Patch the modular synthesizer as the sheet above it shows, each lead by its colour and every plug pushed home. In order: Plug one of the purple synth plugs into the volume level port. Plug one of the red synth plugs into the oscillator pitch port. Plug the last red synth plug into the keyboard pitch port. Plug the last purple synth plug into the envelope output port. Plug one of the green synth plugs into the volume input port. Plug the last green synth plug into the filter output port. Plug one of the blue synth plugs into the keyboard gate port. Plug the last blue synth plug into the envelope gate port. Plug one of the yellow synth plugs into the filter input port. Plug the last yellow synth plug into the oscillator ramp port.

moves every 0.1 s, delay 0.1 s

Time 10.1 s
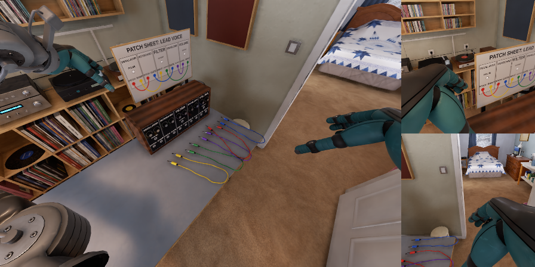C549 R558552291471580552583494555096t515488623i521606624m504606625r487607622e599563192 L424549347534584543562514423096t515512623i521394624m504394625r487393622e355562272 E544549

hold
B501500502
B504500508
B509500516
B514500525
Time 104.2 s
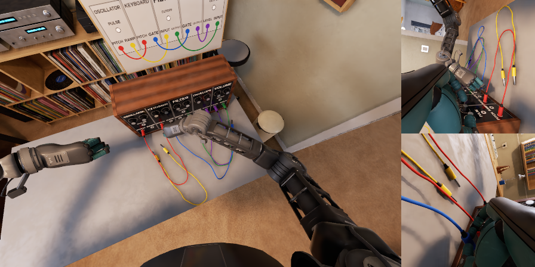C568 R465653316478582553408500462003t517534606i519558608m506545563r489544555e575627264 L411610283503574567400500505014t517473607i517433608m506457575r490460566e363565169 E495568

Rt501502499i500495497
Rt500502499
hold
R500500500500501500500
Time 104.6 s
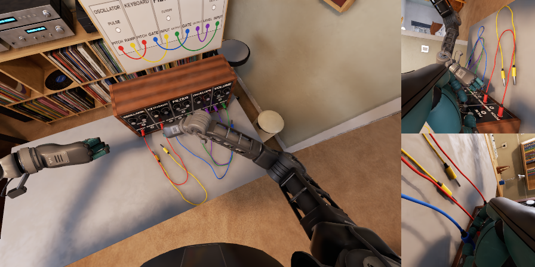C568 R465653316478582553408500462003t518534606i519558608m506545563r489544555e575627264 L411610283503574567400500505014t517473607i517433608m506457575r490460566e363565169 E495568

hold
R500500500
R500500502499500500500
R500499505
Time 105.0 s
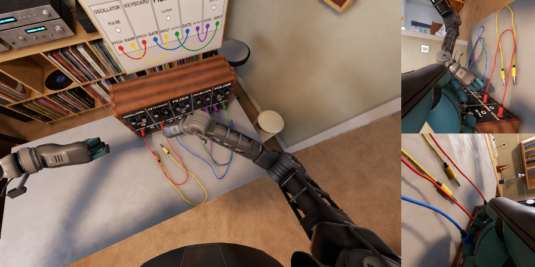C568 R465653316478582553407500463003t518534606i519558608m506545563r489544555e575627264 L411610283503574567400500505014t517473607i517433608m506457575r490460566e363565169 E495568

R500499506499501499500
R499500505
R498500504
R498499504
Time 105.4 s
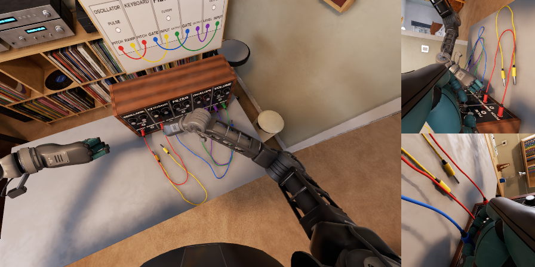C568 R465653318480583552407500463003t518534606i519558608m506545563r489544555e574626265 L411610283503574567400500505014t517473607i517433608m506457575r490460566e363565169 E495568

R498499505
R498500506
R498499507
R498499507
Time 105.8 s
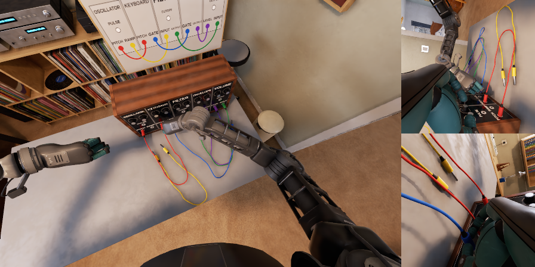C568 R464653320480583552407500463003t518534606i519558608m506545563r489544555e573625266 L411610283503574567400500505014t517473607i517433608m506457575r490460566e363565169 E495568

hold
R499499504t500504498i501494497
Rt500505497i501492496e501497503
Rt500506496i501491495
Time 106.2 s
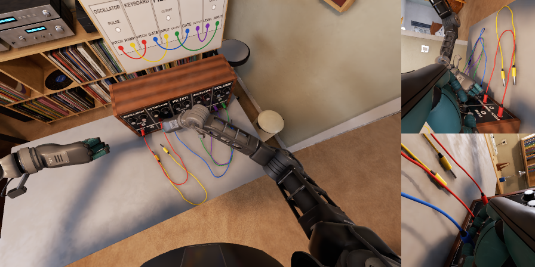C568 R464653321480583552407500463003t518534606i519558608m506545563r489544555e572625267 L411610283503574567400500505014t517473607i517433608m506457575r490460566e363565169 E495568

Rt500508496
Rt500509496i502489494
Rt500508497i502491495
R500500501t500503498i501496498
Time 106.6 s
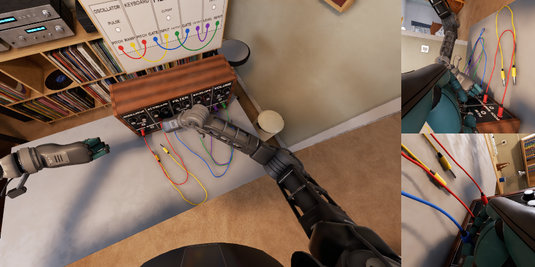C568 R464652321479583552407500463003t518534606i518558607m506545563r489544555e572624267 L411610283503574567400500505014t517473607i517433608m506457575r490460566e363565169 E495568

R499501500500501500500t500499500i500501500
Rt500497501i499503500
R500501499t500495500i499504500
R503501495501500501500
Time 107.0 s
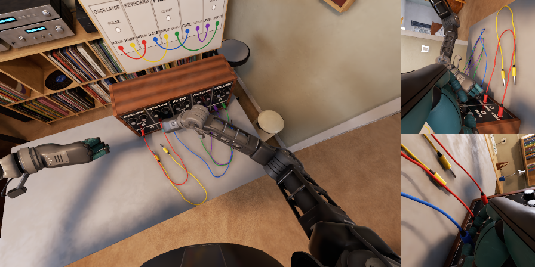C568 R463653321480583552407500464005t518532606i518560608m506545563r489544555e572625267 L411610283503574567400500505014t517473607i517433608m506457575r490460566e363565169 E495568

R505501490t500499500i500503500m500499503r500499503
R505501487501500501500m500499506r500499505
R504500488502500501500t499503500i500497500m500499511r501497510
R503500490t499505500i500495500
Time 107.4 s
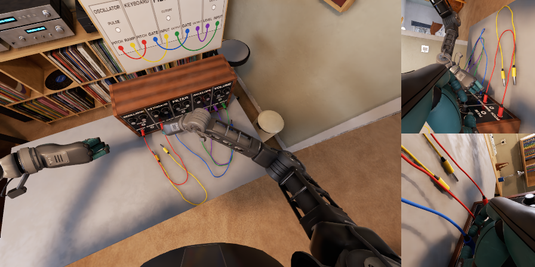C568 R465653318479582553407499464010t518529606i518564608m506544566r489543558e575626265 L411610283504574567400500505014t517473607i517433608m506457575r490460566e363565169 E495568

R503501494
R501500497t500503500i501495500
R499500499t500502500i500495500
Rt500502500i500495500
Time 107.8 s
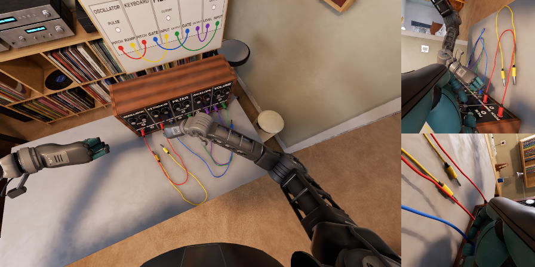C568 R466653315478581555407499464002t517534606i518558608m506544574r490540566e577627263 L411610283504574567400500505014t517473607i517433608m506457575r490460566e363565169 E495568

R498500500t500502500i501495500
R498499504t500503500
R498498509t500501498i500498498
R496497514t501507496i501493496m500500497r500500497
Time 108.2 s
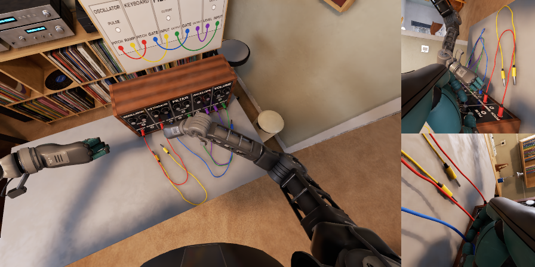C568 R465653315478581554407499464000t518535607i519554609m506544574r490540566e576627263 L411610283504574567400500505014t517473607i517433608m506457575r490460566e363565169 E495568

R495497517t501510495i502490494
R496497519m500500497r500500497
R496495521m500500497r500500497
R498495518t500510495m500500497r500500497
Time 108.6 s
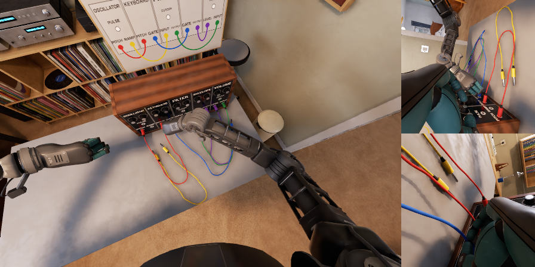C568 R464653320478582554407499464000t519535606i519553608m507544571r490540563e573626266 L411610283503574567400500505014t517473607i517433608m506457575r490460566e363565169 E495568

R499494515m500500497r500500497
R499496510
R500498504m500500497r500501497
R500500501
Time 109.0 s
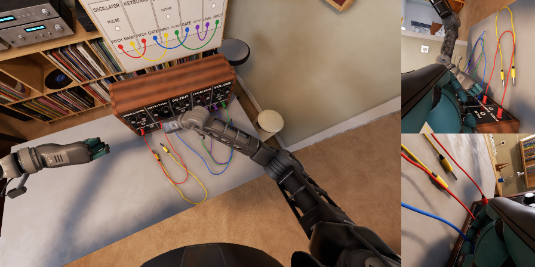C568 R463653320478582553407499464000t519535606i519553607m507544568r490540559e573625266 L411610283504574567400500505014t517473607i517433608m506457575r490460566e363565169 E495568

R500500499m500500498
R501500499t499507496i501495496m499500500r500500501
R502500500t499499500i499504498m500500505r500499505
R502499500t499492500i498512499r500499508
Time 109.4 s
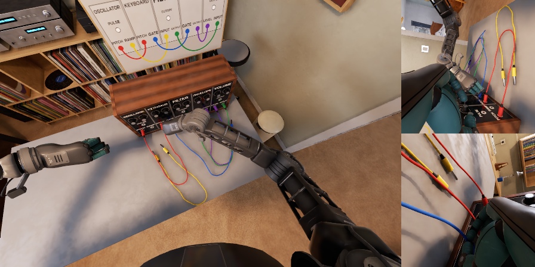C568 R464653320478581554407499464000t518536606i519553608m506544565r490541557e574626265 L411610283503574567400500505014t517473607i517433608m506457575r490460566e363565169 E495568

R502499500t499491501i498513500m500500503r500499506
Rt500492501m500500502r500500504
Rt500497501m500500504
Rt500499500
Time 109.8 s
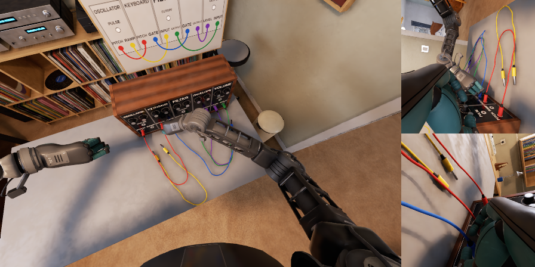C568 R465653320478581554407499464013t517527606i517566607m506544570r490540565e574626265 L411610283503574567400500505014t517473607i517433608m506457575r490460566e363565169 E495568

hold
hold
R503491495
R508481490
